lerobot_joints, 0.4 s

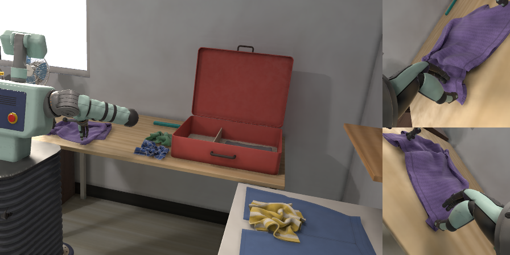R joints 62 58 -69 139 59 -101 113, 406 -118 40, 0 0 -100, 98 21 0, 34, tips 13 16 104, 18 62 106, 4 62 105. L joints 82 66 -89 131 54 -71 101, 450 131 41, 0 0 -100, -94 35 0, 34, tips 13 -16 104, 17 -62 105, 4 -63 105. Torso joints 187. Base. Camera -1256 -1110 748, 93 21 -31, 25 -97 8
{"right_j1.pos": 62.2, "right_j2.pos": 58.2, "right_j3.pos": -69.4, "right_j4.pos": 139.0, "right_j5.pos": 59.4, "right_j6.pos": -100.8, "right_j7.pos": 113.3, "right_grip.pos": 42, "right_thumb_x.pos": 12.9, "right_thumb_y.pos": 15.9, "right_thumb_z.pos": 104.3, "right_index_x.pos": 17.9, "right_index_y.pos": 62.5, "right_index_z.pos": 105.6, "right_middle_x.pos": 3.7, "right_middle_y.pos": 62.5, "right_middle_z.pos": 105.3, "left_j1.pos": 81.9, "left_j2.pos": 66.0, "left_j3.pos": -88.6, "left_j4.pos": 131.1, "left_j5.pos": 54.1, "left_j6.pos": -71.2, "left_j7.pos": 101.0, "left_grip.pos": 42, "left_thumb_x.pos": 12.5, "left_thumb_y.pos": -16.2, "left_thumb_z.pos": 104.3, "left_index_x.pos": 17.3, "left_index_y.pos": -62.4, "left_index_z.pos": 105.3, "left_middle_x.pos": 3.5, "left_middle_y.pos": -62.6, "left_middle_z.pos": 105.2, "t1.pos": 186.8, "forward.pos": 0.0, "left.pos": 0.0, "turn_left.pos": 0.0}

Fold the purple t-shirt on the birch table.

{"right_j1.pos": 59.5, "right_j2.pos": 56.6, "right_j3.pos": -71.1, "right_j4.pos": 137.4, "right_j5.pos": 54.9, "right_j6.pos": -99.9, "right_j7.pos": 113.2, "right_grip.pos": 42, "right_thumb_x.pos": 12.9, "right_thumb_y.pos": 15.6, "right_thumb_z.pos": 104.7, "right_index_x.pos": 17.8, "right_index_y.pos": 61.9, "right_index_z.pos": 105.1, "right_middle_x.pos": 3.7, "right_middle_y.pos": 63.3, "right_middle_z.pos": 105.3, "left_j1.pos": 78.8, "left_j2.pos": 64.1, "left_j3.pos": -89.1, "left_j4.pos": 129.6, "left_j5.pos": 50.1, "left_j6.pos": -71.1, "left_j7.pos": 101.9, "left_grip.pos": 42, "left_thumb_x.pos": 12.7, "left_thumb_y.pos": -16.1, "left_thumb_z.pos": 104.3, "left_index_x.pos": 17.9, "left_index_y.pos": -61.7, "left_index_z.pos": 105.2, "left_middle_x.pos": 3.5, "left_middle_y.pos": -62.8, "left_middle_z.pos": 105.3, "t1.pos": 186.8, "forward.pos": -0.1, "left.pos": 0.0, "turn_left.pos": 0.0}
